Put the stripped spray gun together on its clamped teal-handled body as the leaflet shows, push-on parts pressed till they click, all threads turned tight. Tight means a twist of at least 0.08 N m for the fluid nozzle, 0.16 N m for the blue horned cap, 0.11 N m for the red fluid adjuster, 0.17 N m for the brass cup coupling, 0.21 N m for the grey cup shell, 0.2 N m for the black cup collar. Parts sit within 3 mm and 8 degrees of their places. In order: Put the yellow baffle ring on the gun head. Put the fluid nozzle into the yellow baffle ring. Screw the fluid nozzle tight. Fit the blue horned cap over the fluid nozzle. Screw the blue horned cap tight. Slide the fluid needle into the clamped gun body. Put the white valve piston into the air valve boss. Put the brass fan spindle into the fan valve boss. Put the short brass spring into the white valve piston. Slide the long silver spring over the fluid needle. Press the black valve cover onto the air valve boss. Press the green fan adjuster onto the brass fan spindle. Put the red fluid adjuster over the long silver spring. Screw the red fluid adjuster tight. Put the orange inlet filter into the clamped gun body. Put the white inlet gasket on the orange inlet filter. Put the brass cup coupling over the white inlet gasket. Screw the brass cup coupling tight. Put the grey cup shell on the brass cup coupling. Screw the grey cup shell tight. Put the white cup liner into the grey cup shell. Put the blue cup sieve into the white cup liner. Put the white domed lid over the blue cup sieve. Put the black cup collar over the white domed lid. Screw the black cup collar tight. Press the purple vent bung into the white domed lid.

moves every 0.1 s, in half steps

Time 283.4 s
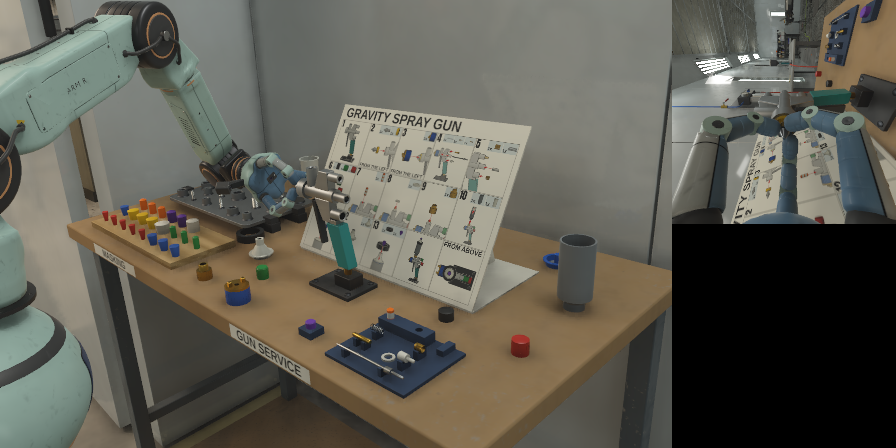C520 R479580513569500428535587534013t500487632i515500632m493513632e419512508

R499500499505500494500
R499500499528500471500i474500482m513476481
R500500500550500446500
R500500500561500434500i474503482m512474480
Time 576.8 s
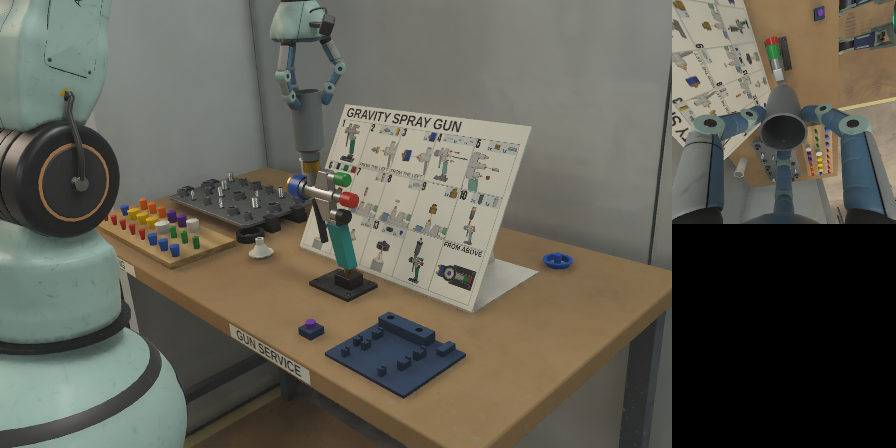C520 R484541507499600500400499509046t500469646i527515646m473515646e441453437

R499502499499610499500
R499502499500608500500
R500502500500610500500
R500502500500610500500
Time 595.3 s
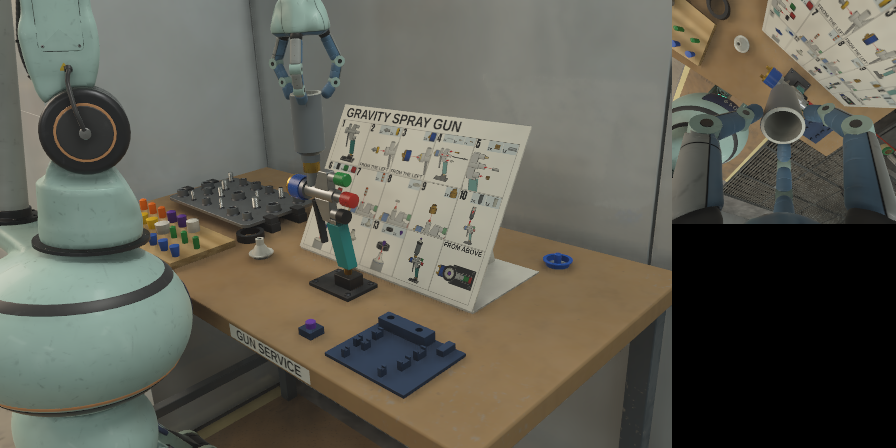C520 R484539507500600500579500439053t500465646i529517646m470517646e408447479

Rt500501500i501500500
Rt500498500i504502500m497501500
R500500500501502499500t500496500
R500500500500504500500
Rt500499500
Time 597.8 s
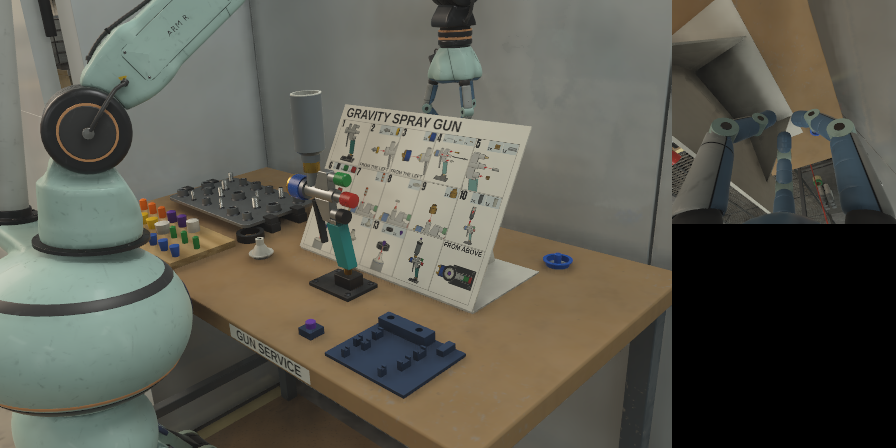C520 R551569539499600499598500480021t500481647i516509646m484510646e472481506

R545620489501470499500
R540618485503476497500
R534612482501486499500
R525586484501494499500
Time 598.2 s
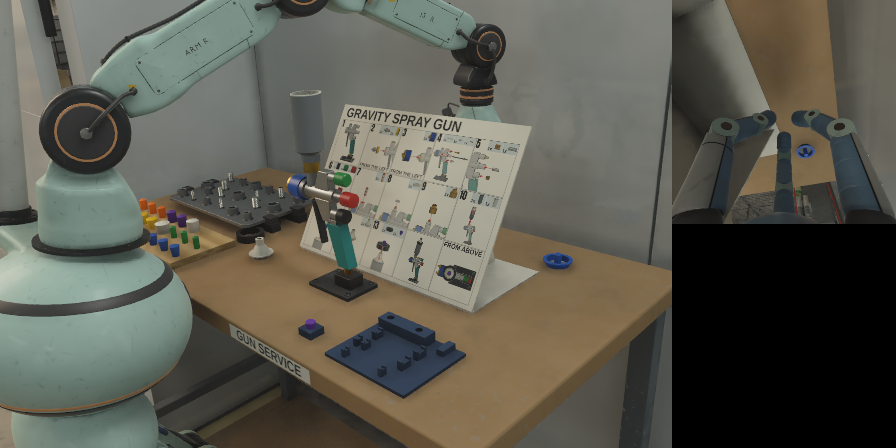C520 R559593536499600500600501494022t500481647i516510646m484510647e483497507

R518558489
R510528495
hold
R500500500
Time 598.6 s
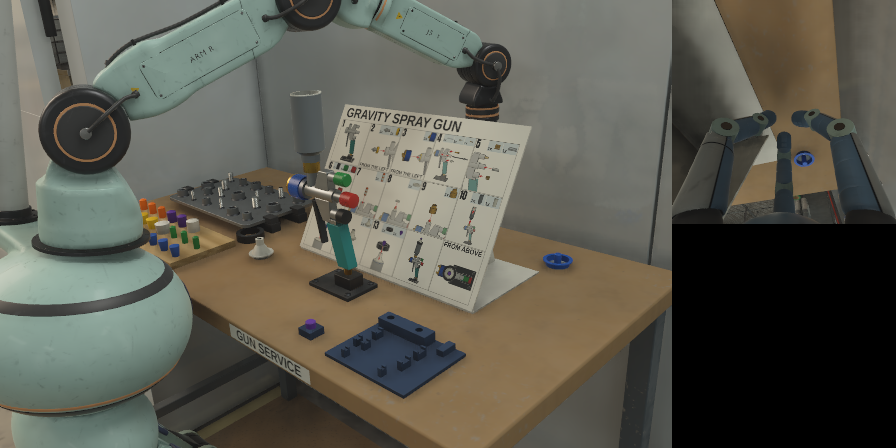C520 R561599536500600500600500495022t500481647i516510646m484510647e486502507

hold
hold
B500497500
B500491500
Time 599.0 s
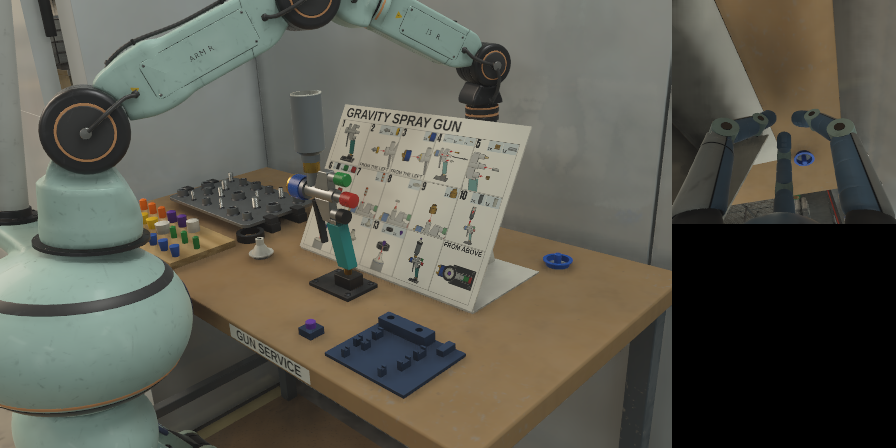C520 R561599535500600500600500495022t500481647i516510646m484510647e486502507

B500484500
B500479500
B500474500
B500470500
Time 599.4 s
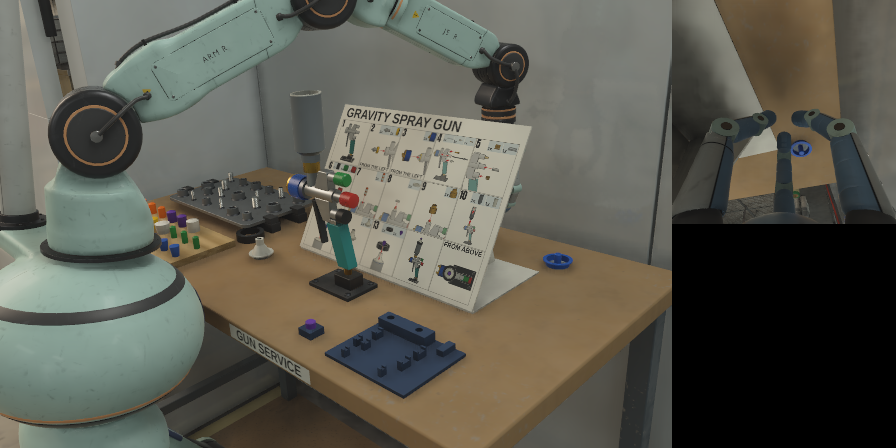C520 R568599528500600500600500495022t500481647i516510646m484510647e492502501

B500467501
B500465501
B500465500
B500467500
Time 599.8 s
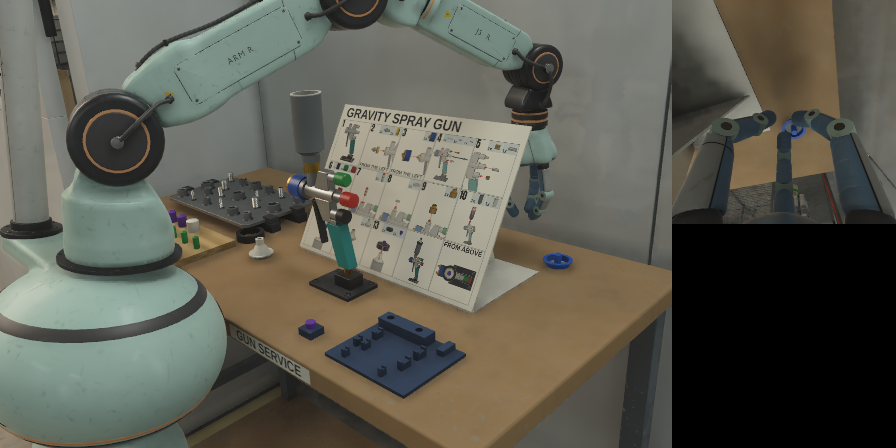C520 R579599517500600500600500495022t500481647i516510646m484510647e502502490

B500469500
B500472500
B500476500
B500481501
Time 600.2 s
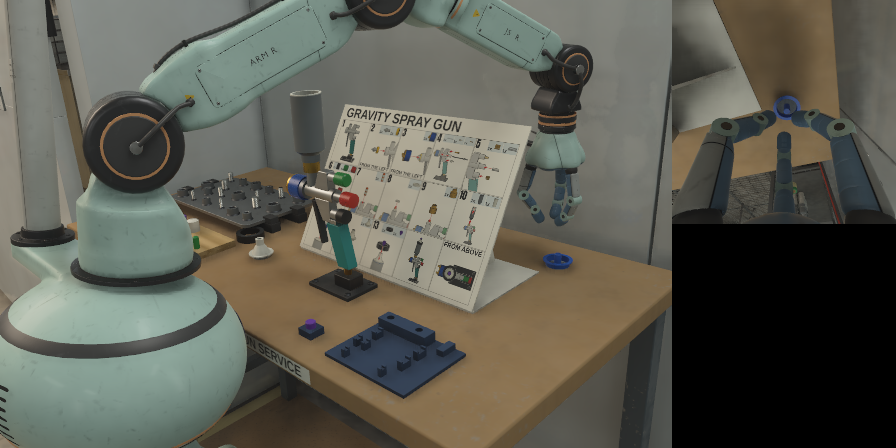C520 R587599508500600500600500495022t500481647i516510646m484510647e511502481

B500487500
B500493500
hold
hold
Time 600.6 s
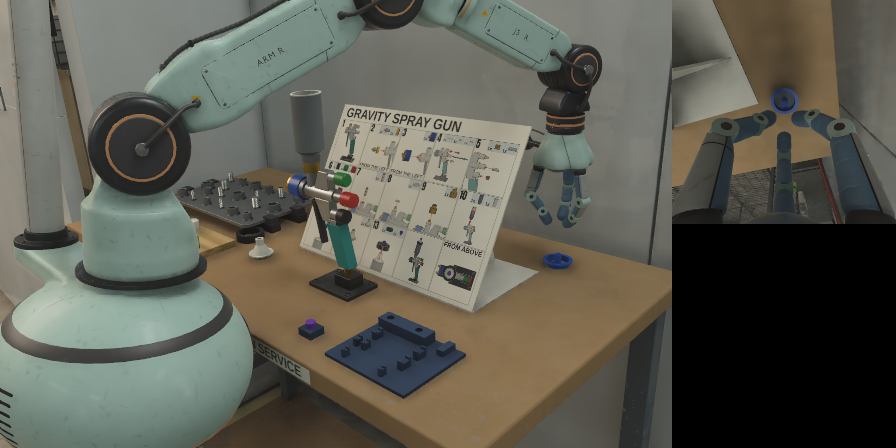C520 R588599507500600500600500495022t500481647i516510646m484510647e514502478

hold
hold
hold
R499508501500488500500
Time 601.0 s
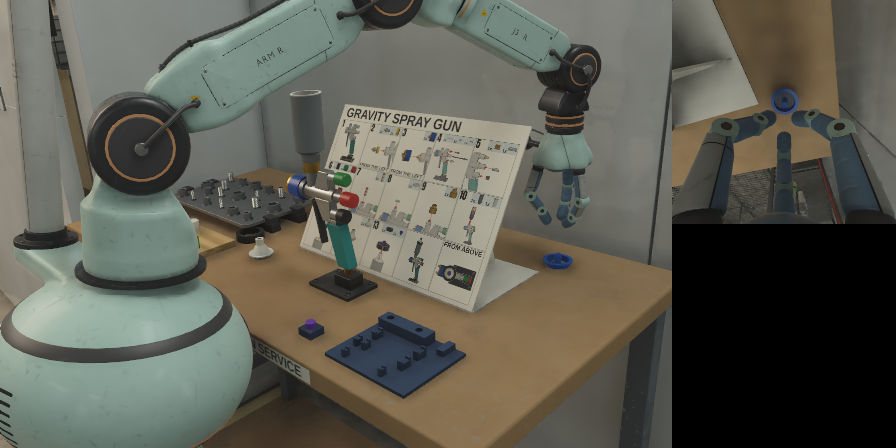C520 R588599507500600500600500496022t500481647i516510646m484510647e514502479

R499518501500474500500
R499520501500454500500
R500518503500440500500
R500518503500444500500
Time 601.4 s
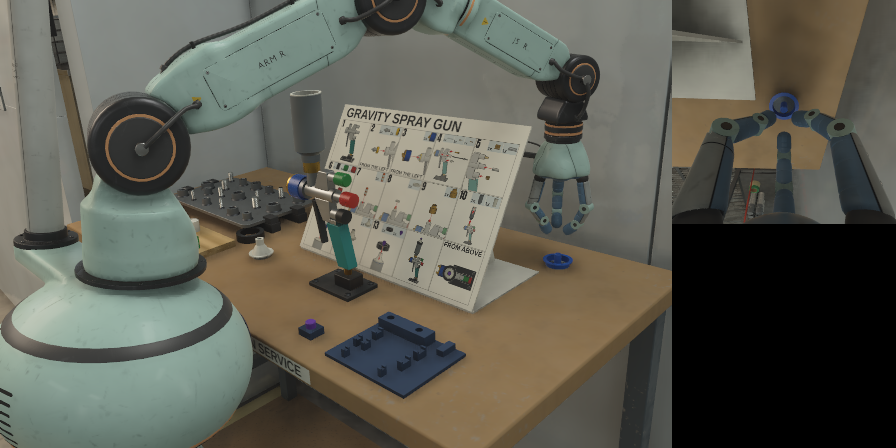C520 R588603507500600500595500532022t500481647i516510646m484510647e514504479

R499518501500462500500
R500516500500480500500
R500514500
R500508500
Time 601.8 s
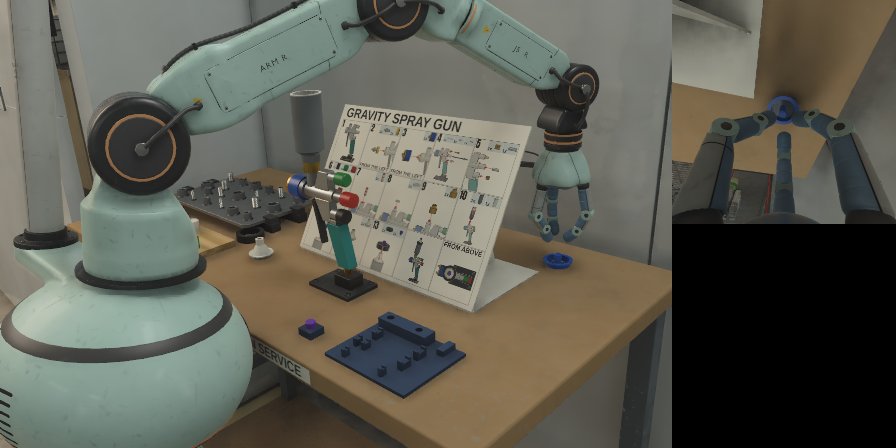C520 R588606507500600500590500544022t500481647i516510646m484510647e515506479

R500504500
R500502500
hold
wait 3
R504520496501500499500
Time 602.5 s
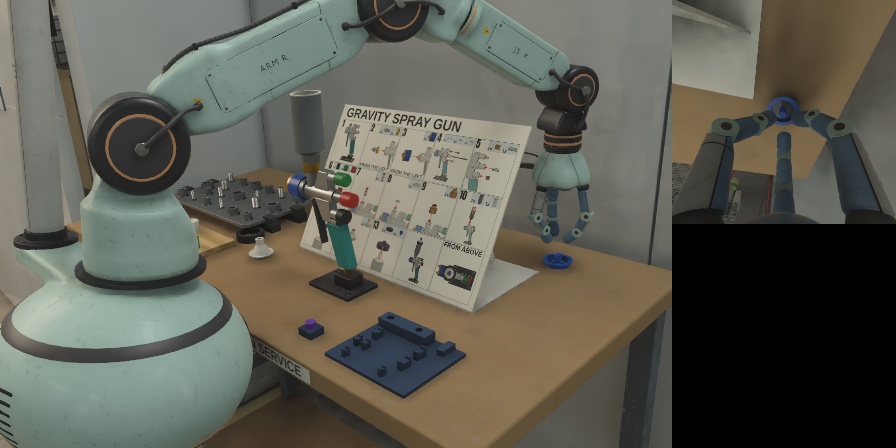C520 R588607507500600500590500544022t500481647i516510646m484510647e515506479

R507540493500500497500
R505546494
R503534500t500505500i496498500m504497500
R500520500
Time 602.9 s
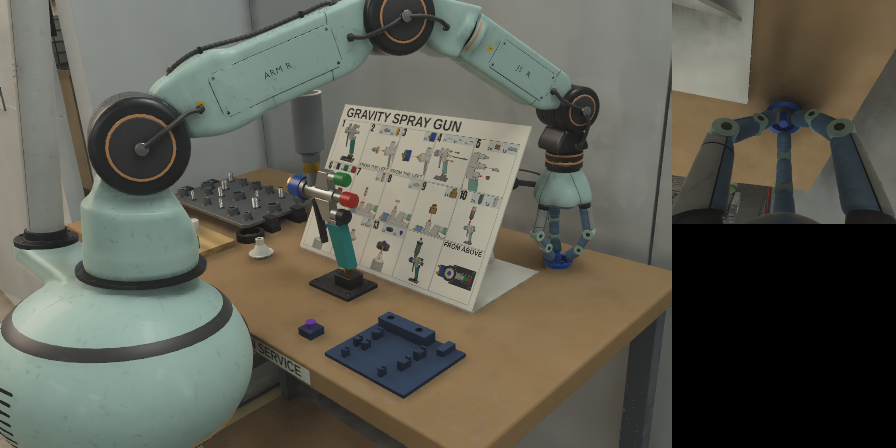C520 R589615506501600500590500544020t500482647i515509646m484509647e517511480

Rt500505500i496497500m505497500
Rt500505500i496497500m505498500
Rt500505500i496497500m505498500
Ri496498500m503498500
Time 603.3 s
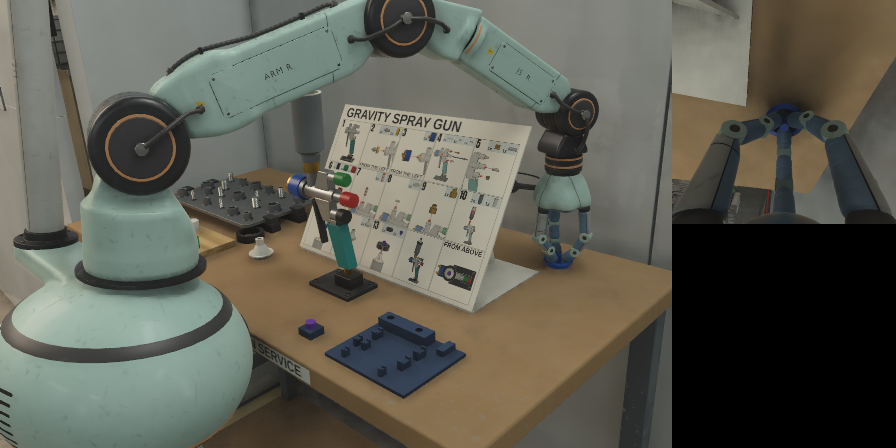C520 R589616506501600500590499544009t500488647i511507647m489507647e517511480

Rt500503498i496498498m504497497
Rt500506496i492495495m509495494
R500498500t500509494i489493492m512493492
R499480501t500509495
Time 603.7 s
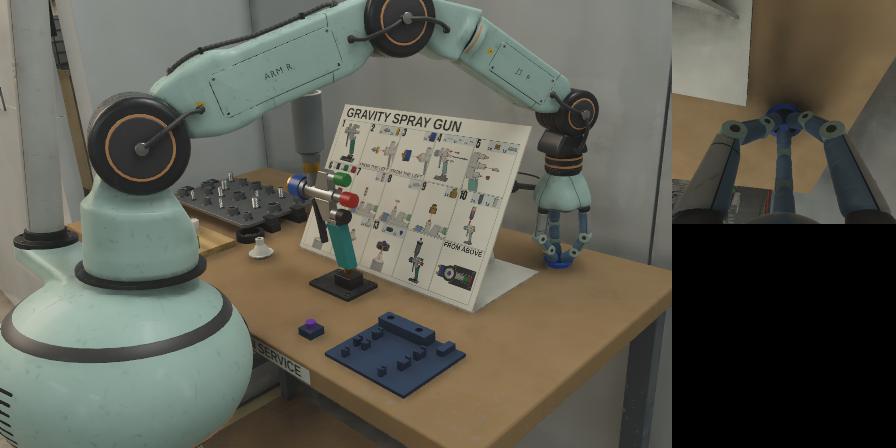C520 R589616506501600500590499544007t500489646i510506646m490506646e517511480

R497458503i490495494m511494494
R494428510t500508496
R488402519
R480388525
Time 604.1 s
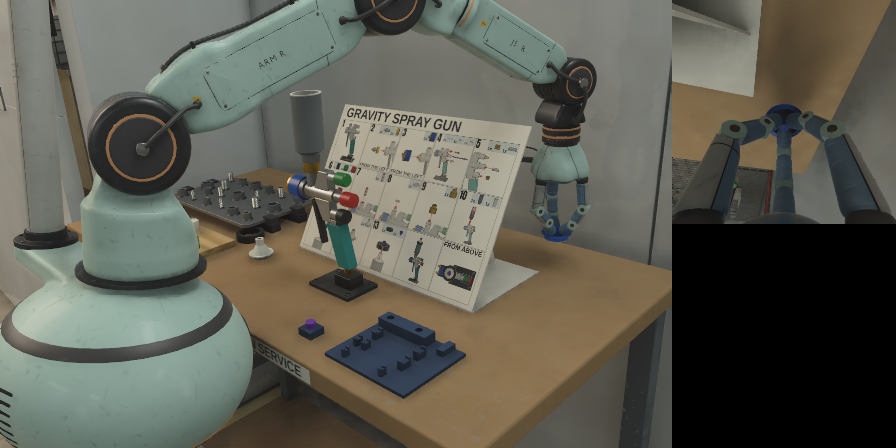C520 R588601509501600500590499544007t500489646i510506646m490506646e513502480

R474382530
R467384532
R460386534
R451390531500494503500
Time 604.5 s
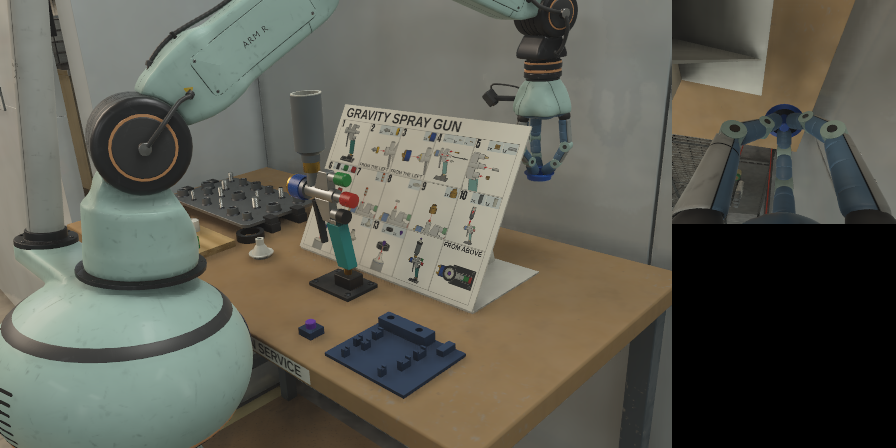C520 R580575516501600500590499544007t500489646i510506646m490506646e504488480

R441394528500486503500
R429400523499474501500
R422406516499462501500
R411414510499456501500
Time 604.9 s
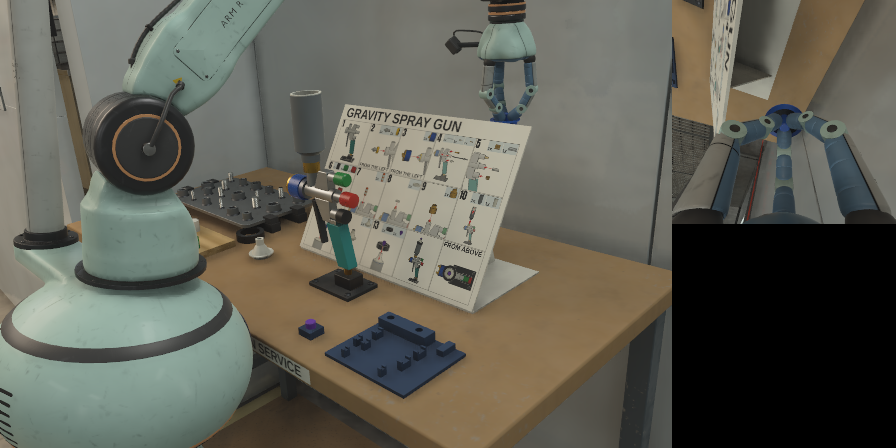C520 R565553520501600500580499560007t500489646i510506646m490506646e490473479

R401424503499454501500
R392436495500454500500
R385444492501454501500
R380454485500456503500
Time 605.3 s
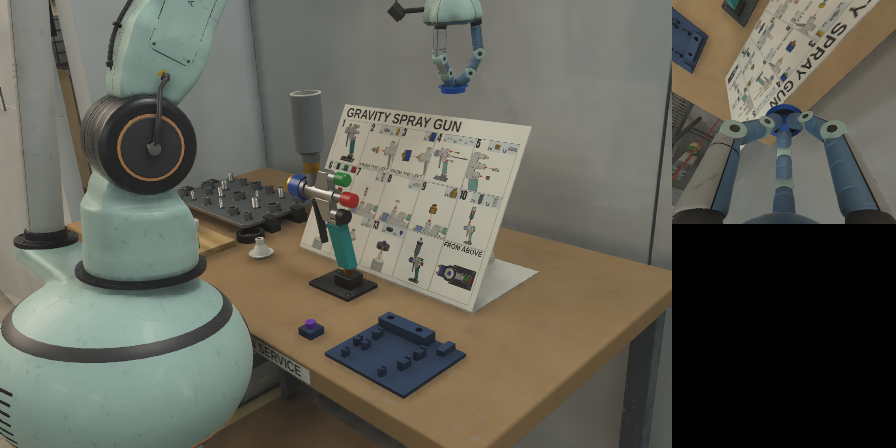C520 R542538520502600501555498583007t500489646i510506646m490506646e471458471

R380464479497458503500
R380472476499458501500
R378476475499456501500
R377480474499454501500
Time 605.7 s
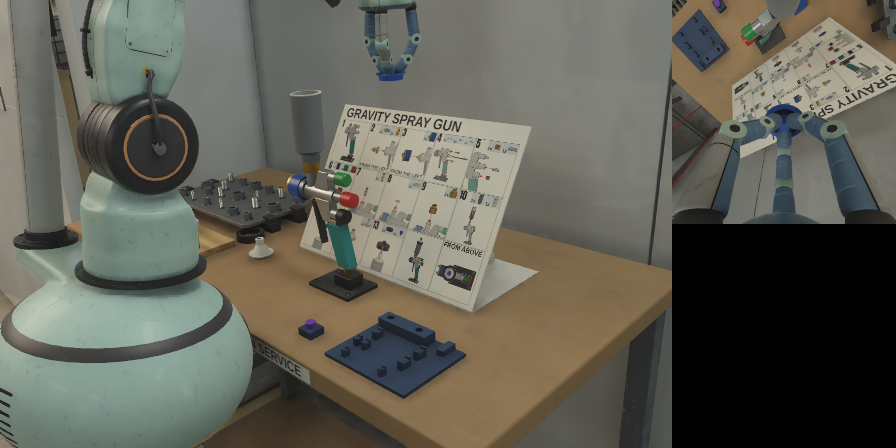C520 R516531515502600500526499596007t500489646i510506646m490506646e451449459

R377484474499454504500
R385488476499460504500
R394490478499466501500
R423498485499478501500
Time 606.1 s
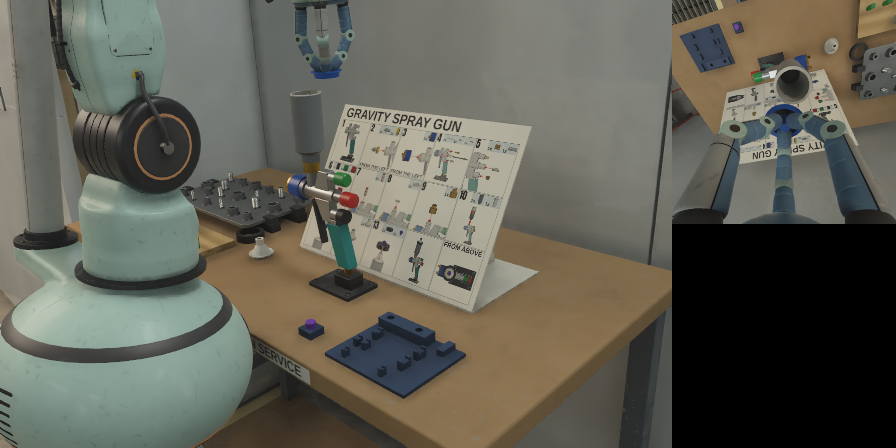C520 R491528509502600500496500600007t500489646i510506646m490506646e436446443

R453506490
R479512497m510493494
R493514499
R499512501
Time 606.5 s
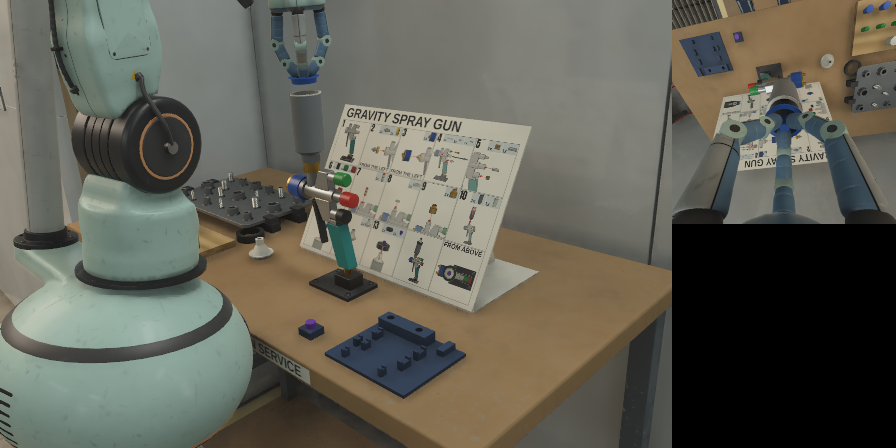C520 R484530507501600500493500600007t500489646i510506646m490506646e434446439

R500508500
hold
hold
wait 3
R501506501
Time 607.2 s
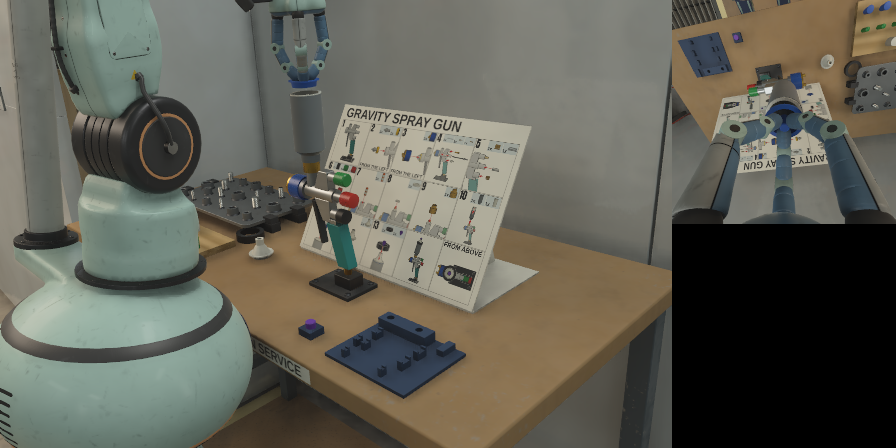C520 R484531507501600500493500600007t500489646i510506646m490506646e434446439

R501514501
R500516500
R500516500
R501516501
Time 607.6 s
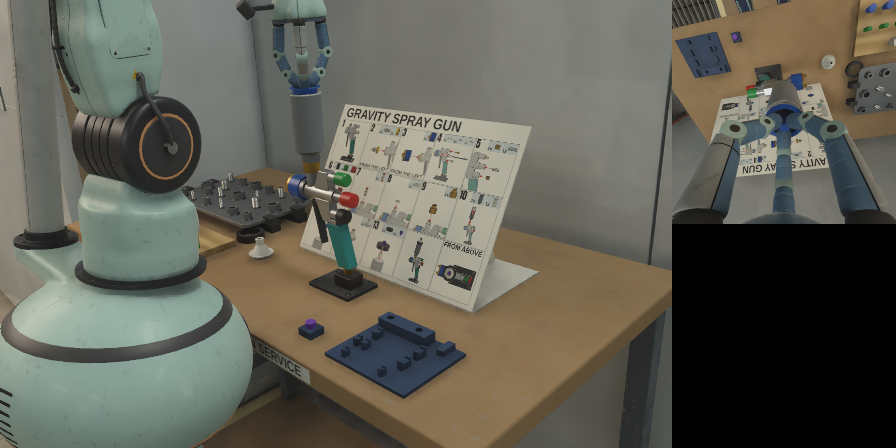C520 R484534507501600500493500600007t500489646i510506646m490506646e435446440

R501514501
R500508500
R500504500
hold
R500502500
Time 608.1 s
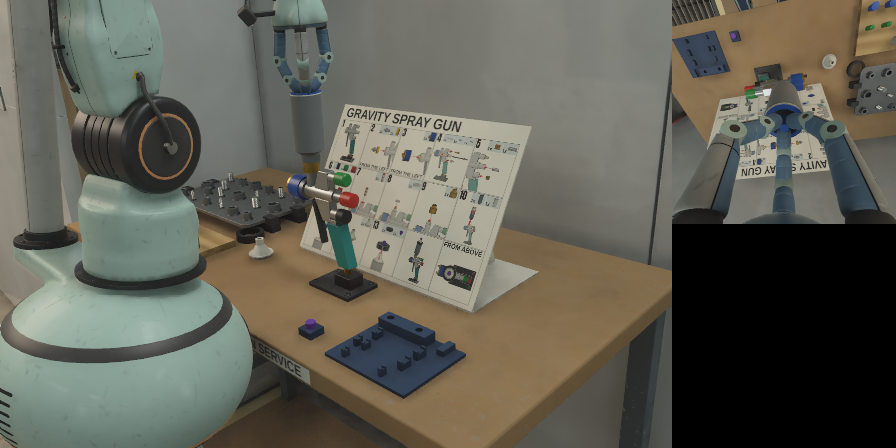C520 R485536508501600500493500600007t500489646i510506646m490506646e436446441

Rt500506498i492496496m508495496
Rt500502499i497499499m503498499
R500502500500502500500t500499500i501501500m499501500
Rt500497500i503502500m497502500
hold
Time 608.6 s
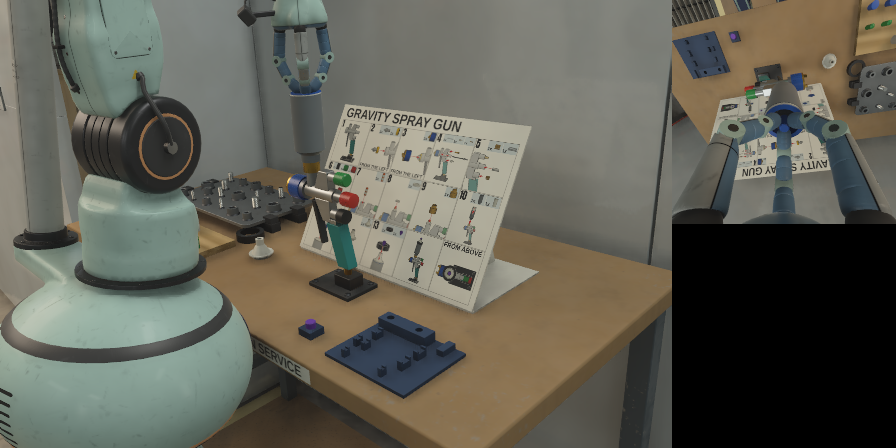C520 R485536508501600500493500600010t500487646i512507646m489507646e435446441

Rm498501500
Rt500498500
R500498500
R500484500i502501501m498501501
R501470501t500492501i507504501m492504501
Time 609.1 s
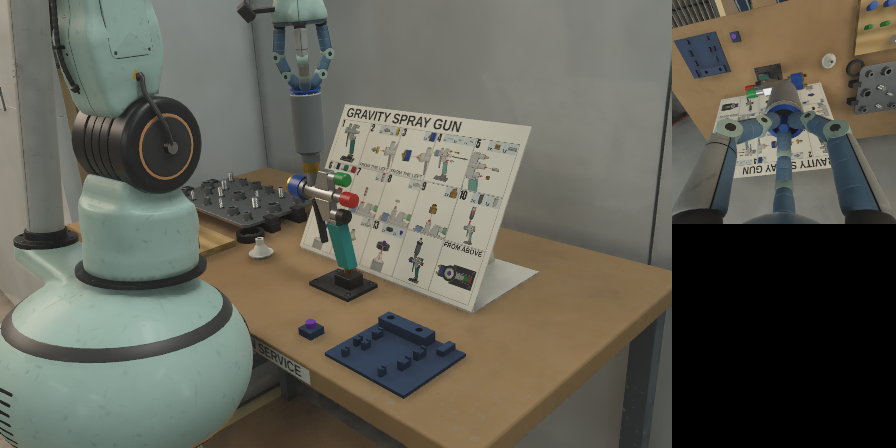C520 R485534508501600500493500600012t500486646i512507645m488507646e435446440

R506468508500496500500i509505501m491505501
R514474520500488500500i507503501m493504501
R524488548500474500500i502501500m498501500
R530504575500462500500m501500500
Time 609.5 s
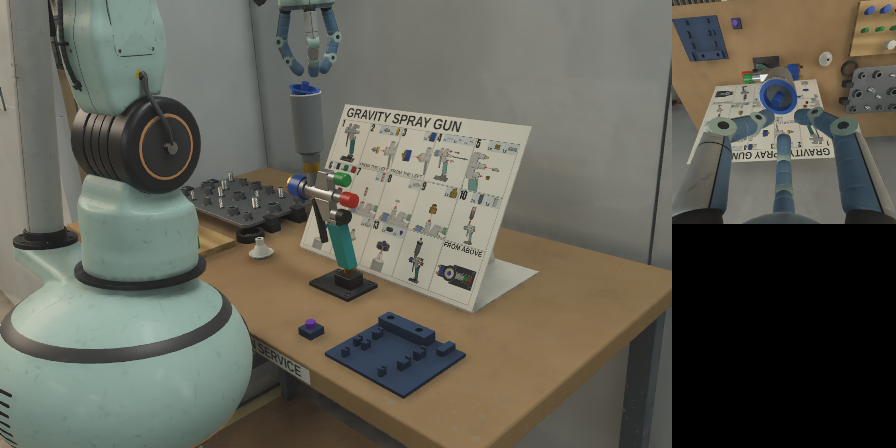C520 R488530515501600500479500598028t500479647i519511646m481511647e438446444

R528528589500456500500
R520544587500458500500i499500500
R516540570501474501500
R513526549503490500500
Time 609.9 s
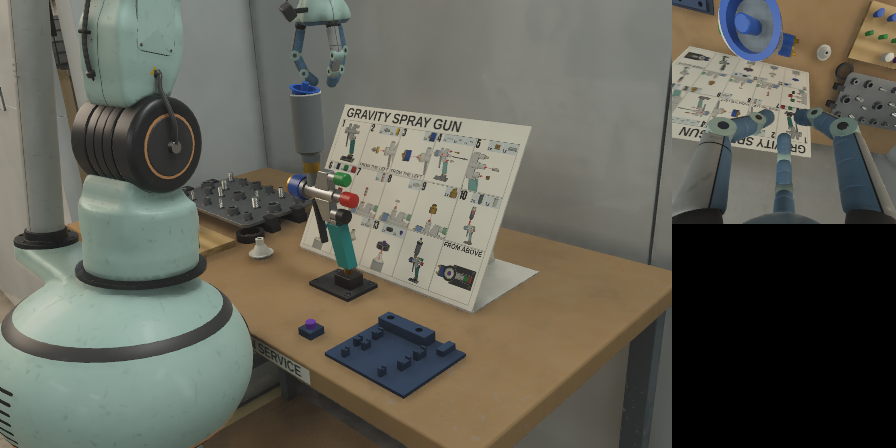C520 R493537532500600499456500590027t500479647i519511646m482511647e449449460

R507512522
R502504507
hold
hold
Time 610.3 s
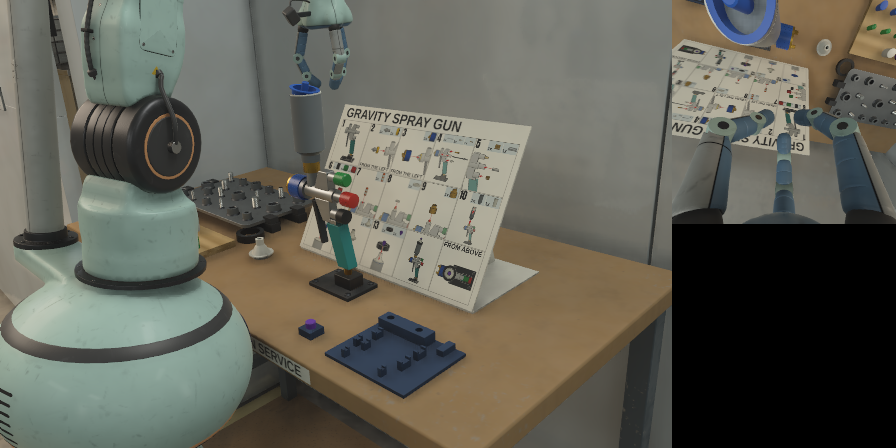C520 R493538534500600500456500590027t500479647i518511646m482511647e450449463

B497502500
B488506500
B475511501
B462517501
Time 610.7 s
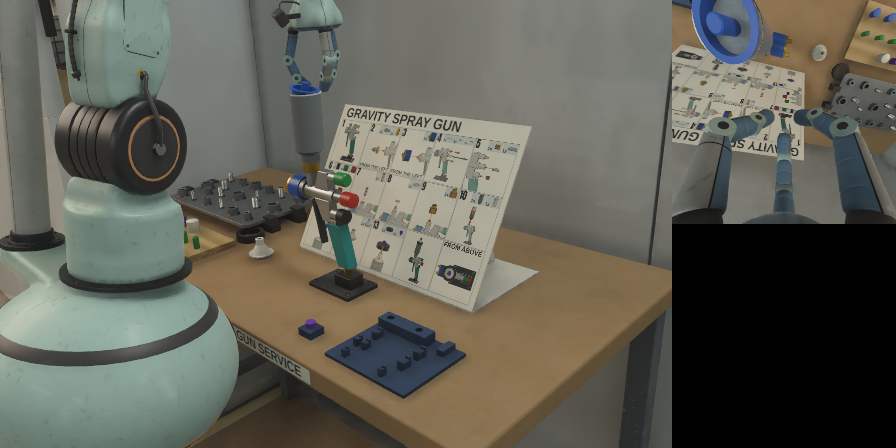C520 R486539532500600500456500590027t500479647i518511646m482511647e445449461

B453521501
B447524501
B446524501
B448523501
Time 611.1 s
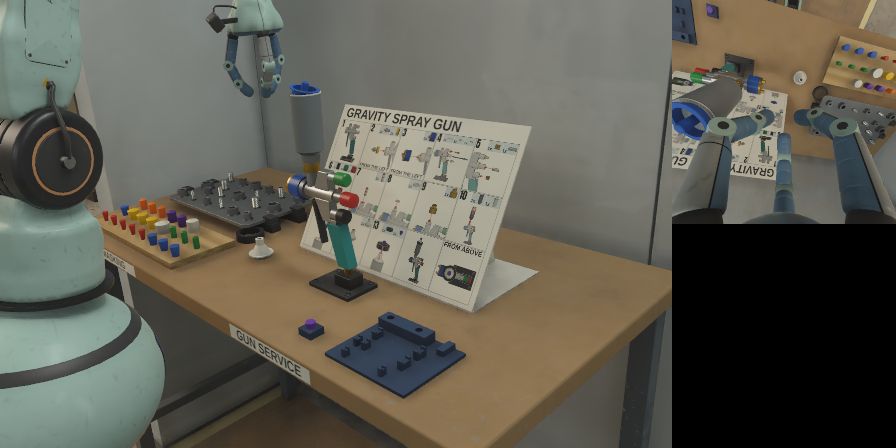C520 R461538523500600500456500590027t500479647i518511646m482511647e422449452

B454521501
B461518501
B472513500
B486506500
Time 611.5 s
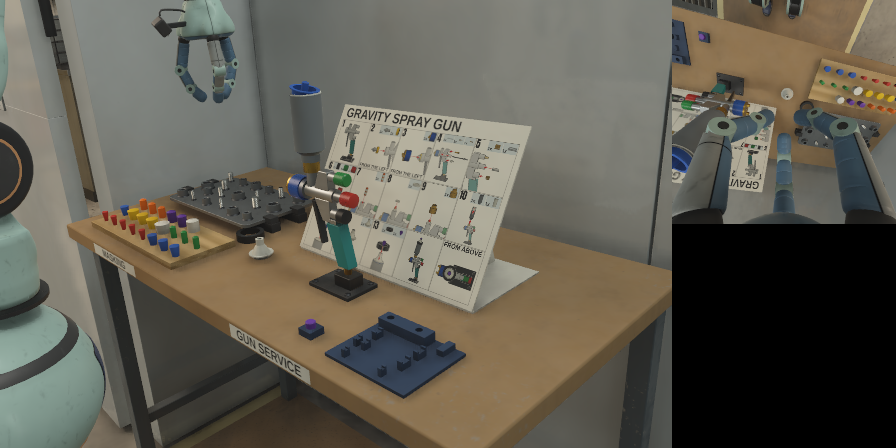C520 R444538517501600501455500590027t500479647i518511646m482511647e404449446

hold
hold
hold
hold
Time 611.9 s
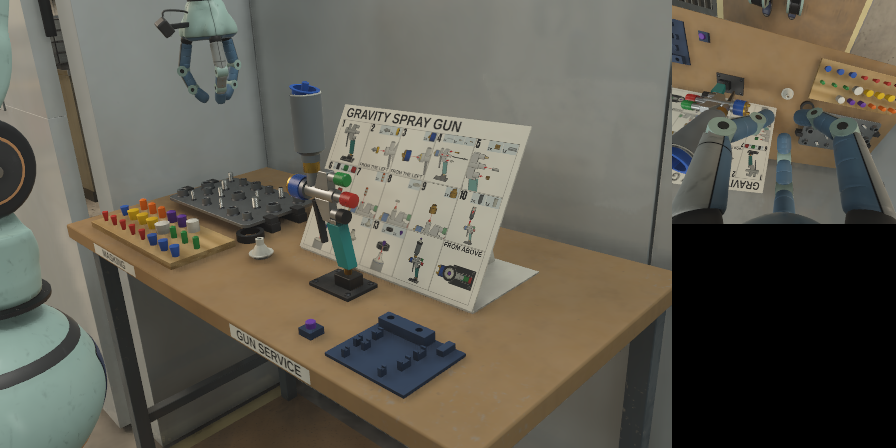C520 R446538517500600500455500590027t500479647i518511646m482511647e403449446

hold
hold
hold
R502520507
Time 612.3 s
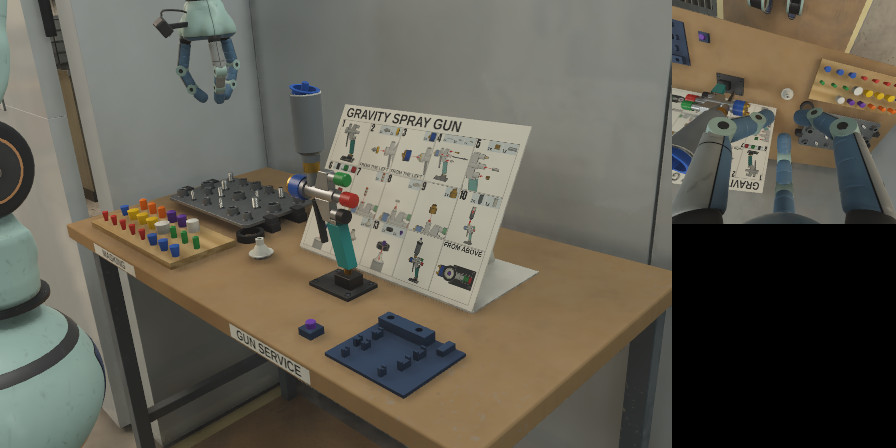C520 R446539517500600501455500590027t500479647i518511646m482511647e403449445

R504546514
R510578525500498500500
R515600535500492500500
R517614539500478500500
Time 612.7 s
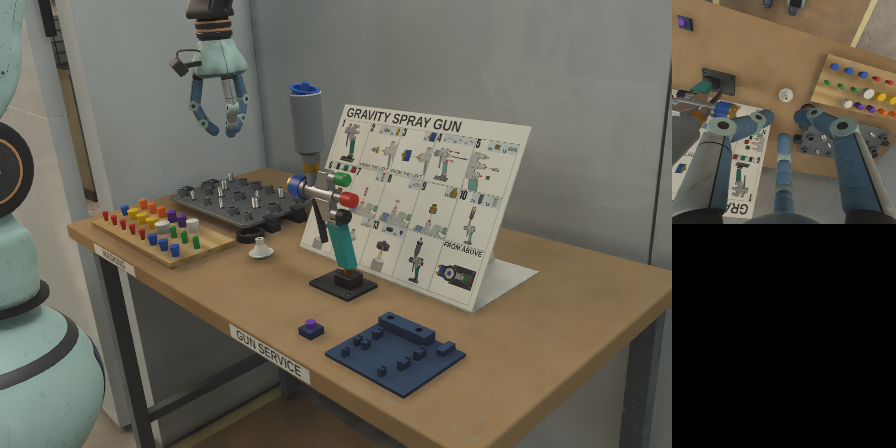C520 R448557523500600500451500587027t500479647i518511646m482511647e408453455

R515616540501462499500
R515614540501446499500
R517616541501436499500
R515620537500448500500
